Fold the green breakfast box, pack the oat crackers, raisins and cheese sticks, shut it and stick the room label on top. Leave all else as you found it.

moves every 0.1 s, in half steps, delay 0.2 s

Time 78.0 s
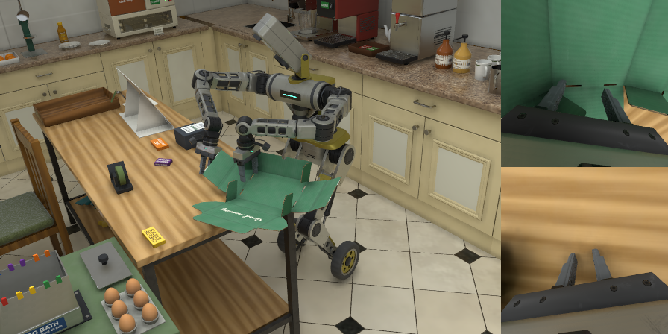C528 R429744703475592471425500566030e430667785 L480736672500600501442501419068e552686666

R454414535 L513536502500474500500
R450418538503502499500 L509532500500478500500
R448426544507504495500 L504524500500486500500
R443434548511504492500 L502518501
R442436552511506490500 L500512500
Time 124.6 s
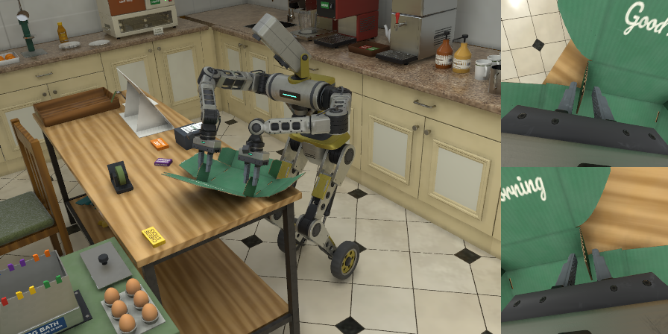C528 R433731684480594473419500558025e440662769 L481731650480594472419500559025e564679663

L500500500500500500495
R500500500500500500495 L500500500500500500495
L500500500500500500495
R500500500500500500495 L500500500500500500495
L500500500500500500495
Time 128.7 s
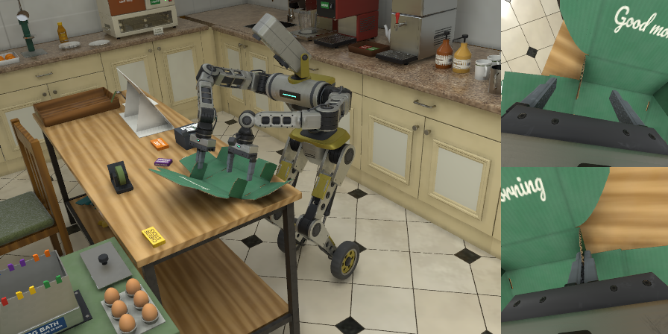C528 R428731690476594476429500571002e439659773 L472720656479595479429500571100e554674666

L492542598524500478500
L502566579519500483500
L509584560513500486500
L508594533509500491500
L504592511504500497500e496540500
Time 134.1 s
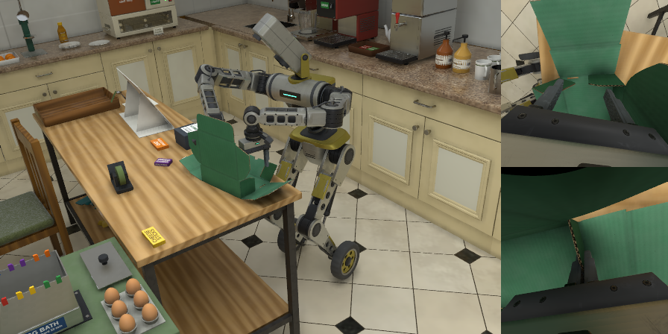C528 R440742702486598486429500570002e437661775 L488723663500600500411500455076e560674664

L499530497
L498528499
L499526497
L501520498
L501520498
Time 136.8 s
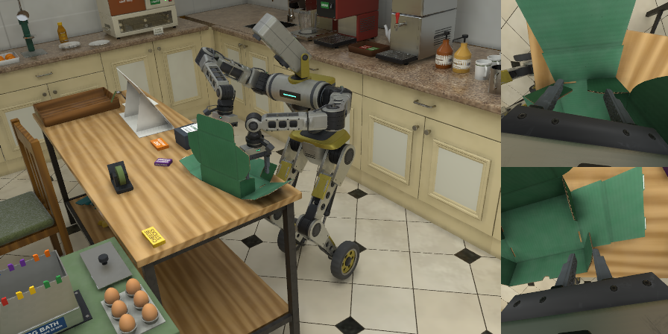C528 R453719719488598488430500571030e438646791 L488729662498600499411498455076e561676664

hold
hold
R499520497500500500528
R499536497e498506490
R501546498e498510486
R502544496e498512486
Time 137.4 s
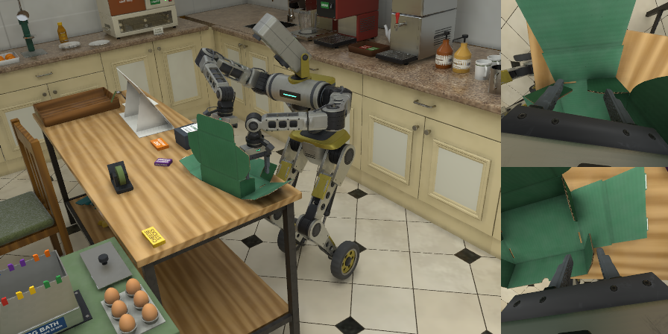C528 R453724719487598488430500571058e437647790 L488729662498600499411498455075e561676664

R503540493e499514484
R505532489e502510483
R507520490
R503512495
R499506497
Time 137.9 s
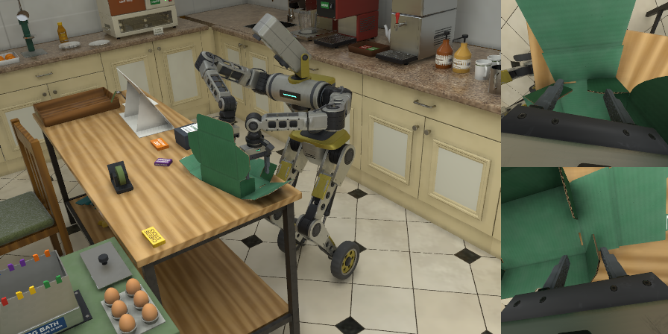C528 R455731717487598488429500571058e437650786 L488729662498600499411498455075e561676664

hold
hold
R499502497501498498494
hold
R499502497500500500494
hold
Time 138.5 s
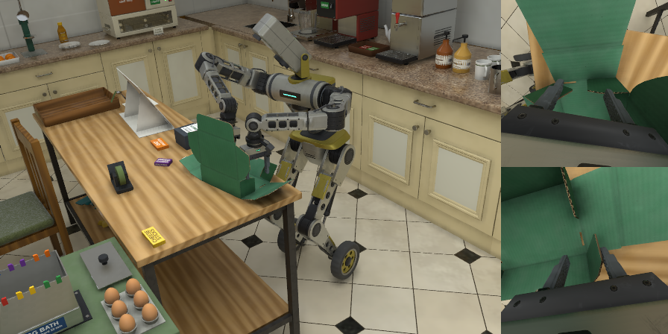C528 R455732717488599488429500570052e437650785 L488729662498600499411498455076e561676664

R498500499500500500494
hold
R498502499500500500494
hold
R499502497500500500494
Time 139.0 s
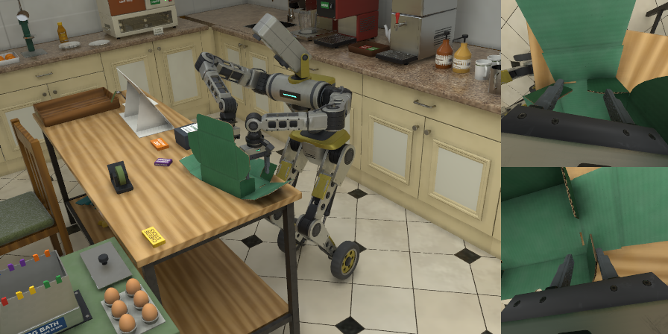C528 R455732717488598488429500570036e437650786 L488729662498600499411498455076e561676664

hold
R499502497501500498494
hold
R498502499500500500494
hold
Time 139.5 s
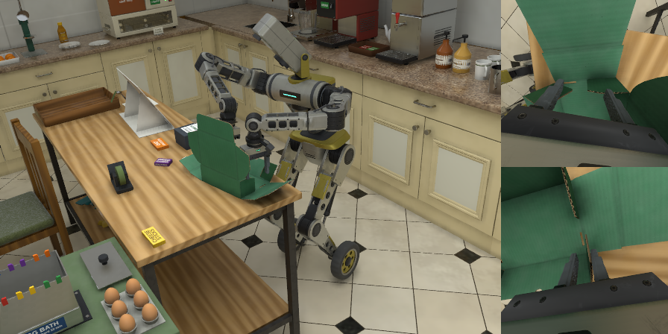C528 R455732717488599488429500571024e437650785 L488729662498600499411498455076e561676664

R499502497500500500494
hold
R499502497502500501496
hold
R498502499500500500497
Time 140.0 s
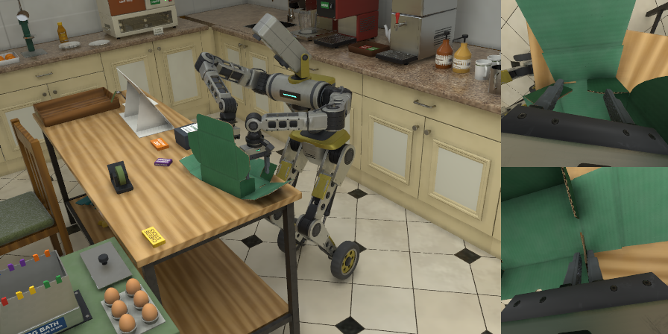C528 R455732717488598487429500570006e437650785 L488729662498600499411498455076e561676664

hold
R499502497501500498500
R493504492509500491500
R486508487517500484500
R484512483521500479500
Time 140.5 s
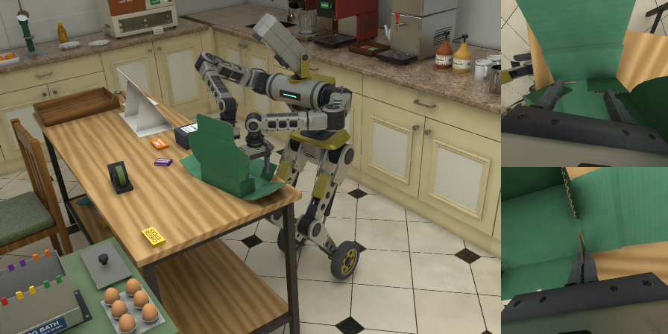C528 R455732717488599489429500571002e437651785 L488729662498600499411498455076e561676664

R483518481521500479500
R482524478520500481500
R482530478518502482500
R483534481513502486500
R487538485509500491500
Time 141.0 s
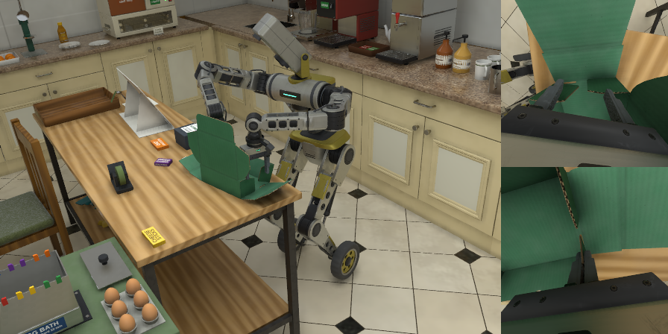C528 R451734713508599509429500570003e436661776 L488729662498600499411497455076e561676664

R490540489504500495500
R494542490
R495542493
R499540497
R502532501500500500500
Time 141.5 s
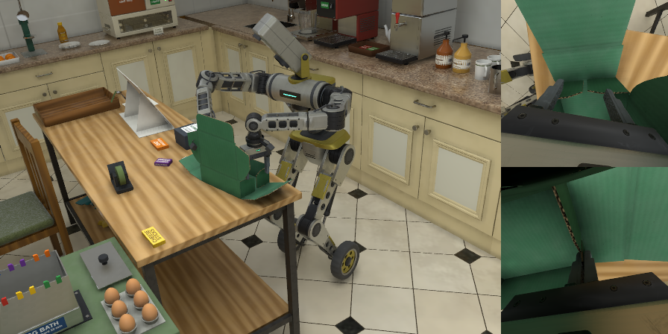C528 R447740710515598515429500570003e437668770 L488729662498600499411497455076e561676664

R502532501
hold
hold
R500528500 L500514500510494489500
R501528498 L498510504515486483500
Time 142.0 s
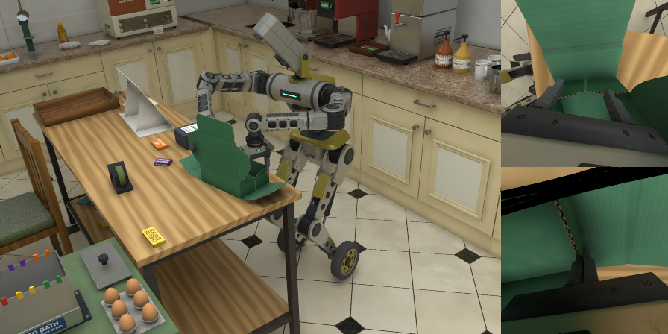C528 R447741710514598514429500570003e437668770 L488729662498600498411497455076e561676664

L497508505516476481500
L495510506511470483500
L494512508506464487500
L494514508503464490500
L496518503496476498500
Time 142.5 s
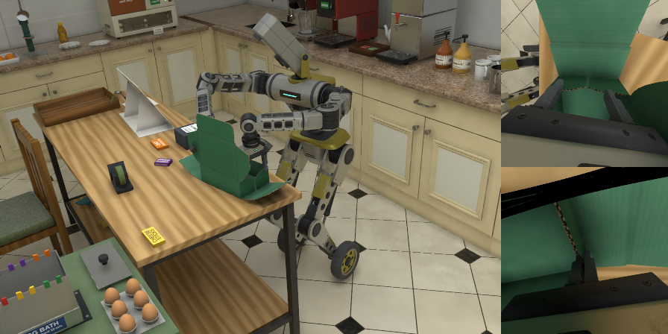C528 R447741710515598515429500570003e437668770 L487727664506600507420509440076e555676666

L501522498493490505500
L504522497493498505500
L504520497495498502500
L504520497498498499500
hold
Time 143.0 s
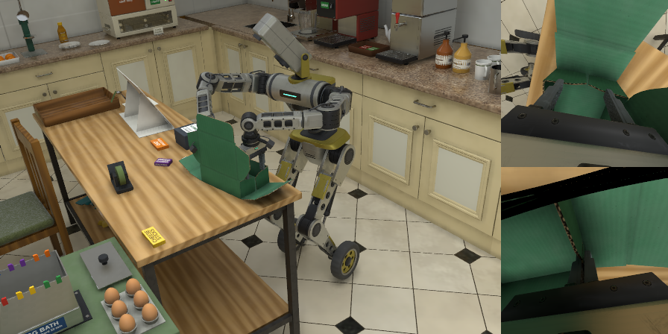C528 R447741710515598515429500570003e437668770 L486728665501600501429501430076e557675665

hold
R499518497500498500522 L504520497501500498494
R499512497 L504522497
R496512494496498505500e501492503
R494502490488500512500
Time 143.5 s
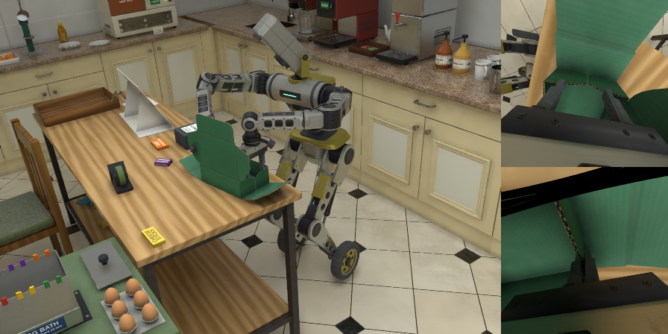C528 R447743709514598515428500570024e437669770 L486728665501600501429501429071e558676665

R487504485476500522500 L503524495
R480508481467500531500
R477508478463500535500
R478506476464500534500
R484504479469500527500e494488517
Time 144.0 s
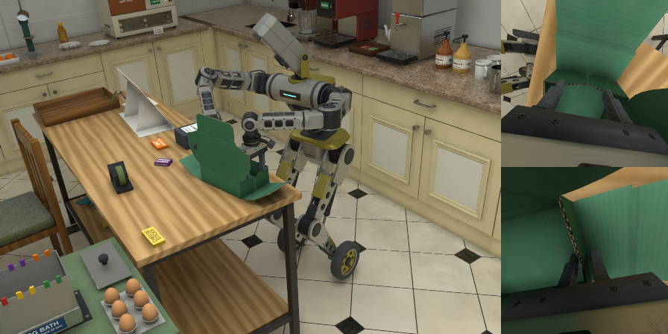C528 R443744706492599493428500570024e437662775 L486728665501600501429501429071e558675665

R490502484478500518500
R494504490489500510500 L500524496
R494502495495500506500
hold
hold
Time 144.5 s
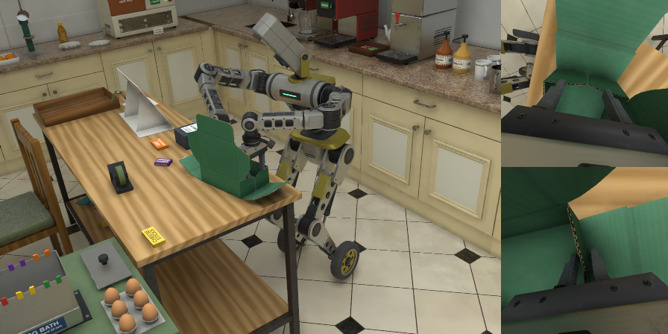C528 R441744703476594475428500570024e436659777 L486728665501600501429501429071e558675665

R499502497502500501476
hold
hold
hold
hold
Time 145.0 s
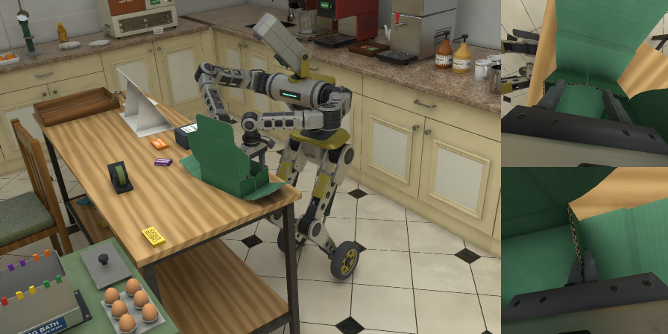C528 R440744703476594476429499570003e436659777 L486728665501600501429501429071e558675665

R499506497
L500522496
R499508497 L500518496
R499510497 L503508495
L507480490500508500500
L515454483501518503500
L527452475503536508500
L541470466504552511500
R500510500 L546484460506558512500
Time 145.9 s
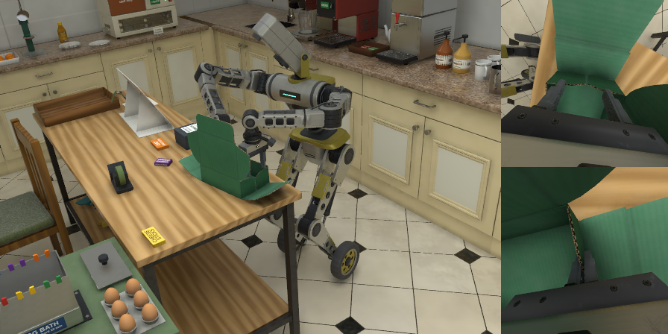C528 R440744702476594476428500570003e436659777 L489721662499600502420500440070e562673664

L548488461506560512500
L549492459505560513500
L552498456505558513500
L559514446503552512500
L565528438500548513500
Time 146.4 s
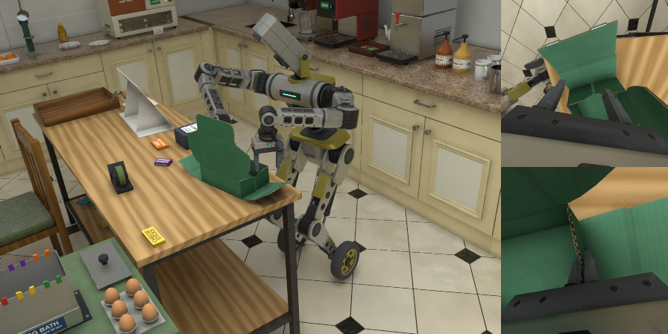C528 R440744702476594476428500570003e436659777 L502718651490599510401491489070e577676662

L568536433501546516500
L568538433502546514500
L567536435500546513500e536516504
L561532443500542513500e530510506
L541522462500526509500
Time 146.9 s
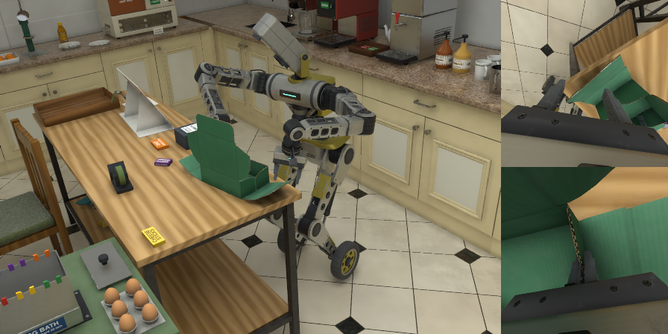C528 R440744702476594476428500570003e436659777 L518725636483597517406479527070e591682662

L517510484499512502500
L503502495
hold
L498502499500500500500
hold
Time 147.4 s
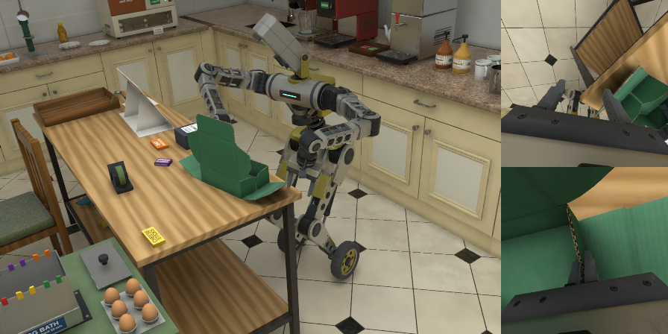C528 R440744702476594476428500570003e436659777 L526729629481596519413474542070e593683662

L497504501500500500510
R500512500 L495526502501504503500
L490548506500508504500
R500514500 L482544514500508504500
R500516500 L473522520499508502500
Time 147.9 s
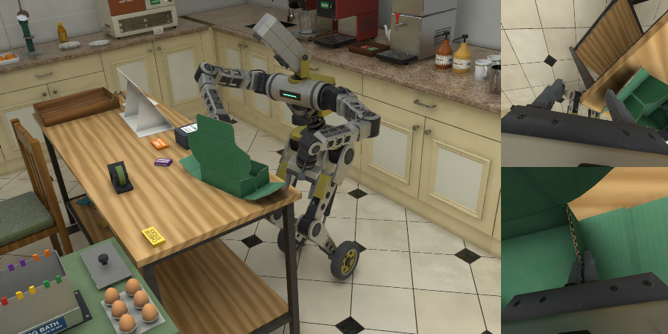C528 R440744702476594476428500570003e436659777 L524734630480596520415473545080e593685662

L466494524501506503500
L464472529501506503500
L453454537498512504500
L443446544496516500500
L439446544489518495500
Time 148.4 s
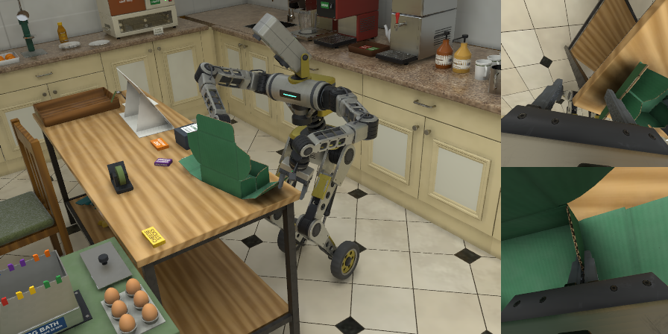C528 R440744702476594476428500570003e436660777 L514729638478595521420470553080e589685662

L442454543485520490500
L459472529488514492500
L480492515495506496500
hold
hold
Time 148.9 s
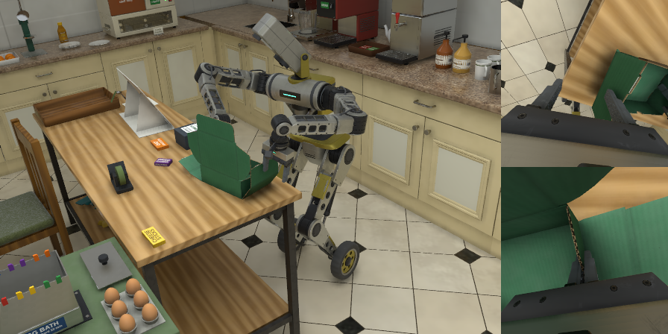C528 R440744702476594475428500570003e436659777 L504721646485598515426479563080e580680661

hold
L473488520489508490500
L447476541480514481500e432462507
L435476551477512478500e421460513
L443490548482504482500
L453506542489500490500
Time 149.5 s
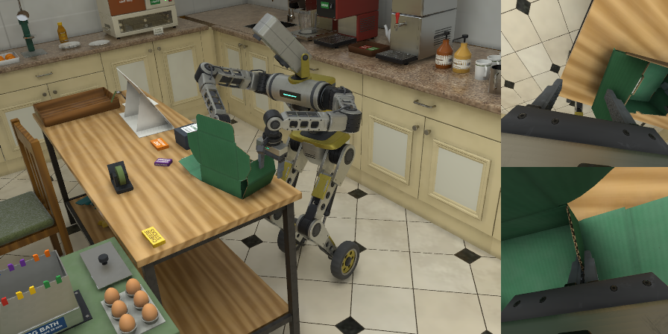C528 R440744702476594475428500570003e436659777 L496717653496600505429494570080e568674663

L460520536497500496500
L468530529
L469534527
L473536523
L481538517
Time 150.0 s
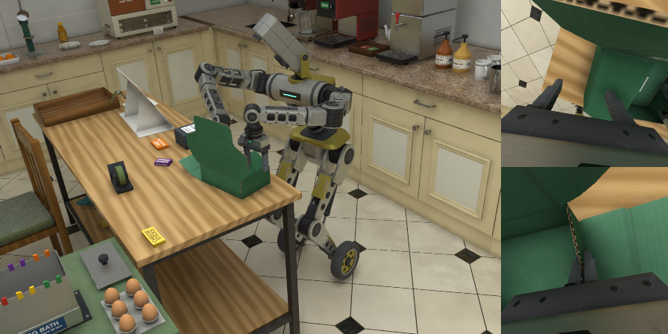C528 R440744702476594475428500570003e436659777 L488720661501600500428501570079e558674665

L485542508496502505500
L484544501491502509500
L484546492486500515500
L483550485480498519500
L485548480476498522500
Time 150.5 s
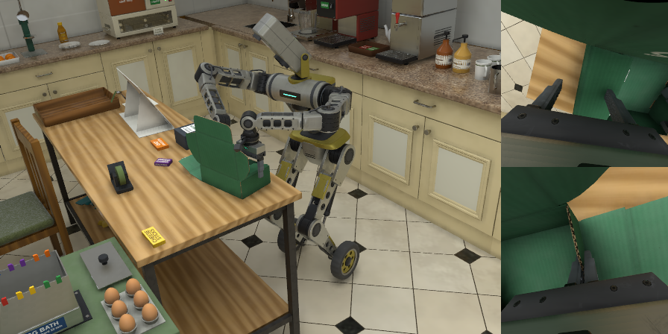C528 R440744702475594475428500570003e436659777 L483729664496600496429500571080e558679664

L489544477476500522500
L492538476479500521500
L493536479482500518500
L498532486489500510500
L500530491
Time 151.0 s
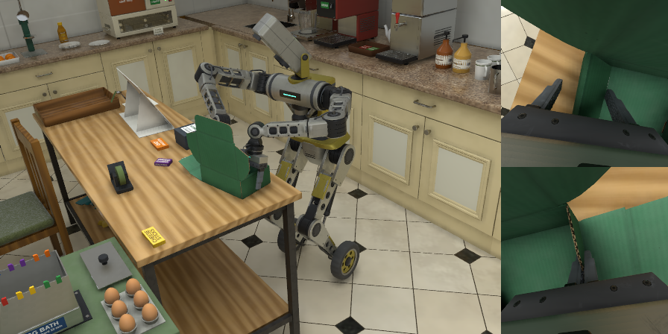C528 R440744702475594475428500570002e436659777 L479740660476594477429500570080e564684662

L500524496
L502526496
hold
hold
hold
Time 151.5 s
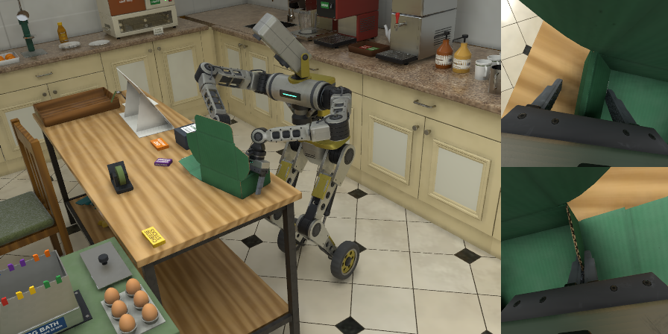C528 R440744702475594475428500570002e436660777 L479743659474593474429500571080e565685662

L500514496500500500460
L500508496499500502460
L499506493497498501460
L501506494497498501466
hold
